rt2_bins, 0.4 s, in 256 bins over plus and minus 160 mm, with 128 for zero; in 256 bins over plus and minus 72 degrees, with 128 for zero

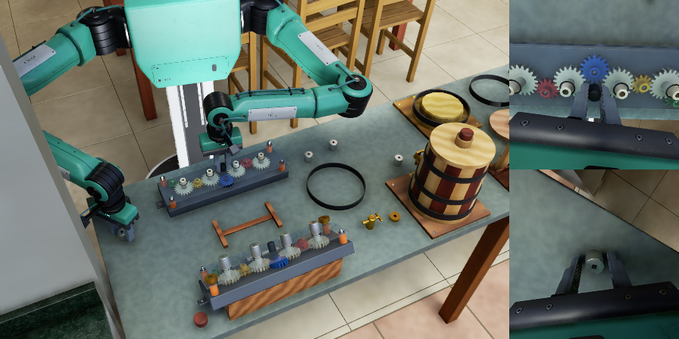R 592 -259 21, 0 0 -100, -64 -77 0, 39. L 458 38 76, 1 0 -100, 6 -100 0, 17. Base. Camera 1423 -75 1092, -67 14 -73, 21 98 -1

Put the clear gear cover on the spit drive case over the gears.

0 128 128 128 128 128 128 165 128 127 126 128 127 128 255 128 128 128
